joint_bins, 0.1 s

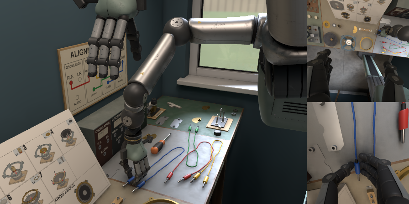R joints 92 -5 -130 80 -51 8 13, 500 35 18, 1 -1 -100, -96 27 -1, 12, tips 0 -18 146, 23 11 147, 0 12 147, -23 12 146. L joints -10 142 40 117 -78 54 -122, 402 273 494, 0 0 -100, 0 -100 0, 126, tips 0 76 145, 23 -74 147, 0 -74 147, -23 -74 147. Torso joints 841. Base. Camera 139 767 622, 34 -87 -37, -93 -36 0

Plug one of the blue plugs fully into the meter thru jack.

128 128 128 128 128 128 128 1 128 128 127 128 128 128 128 128 128 128 129 128 128 128 128 128 128 128 128 255 128 128 128 128 128 128 128 128 128 128 128 128 128 128 128 128
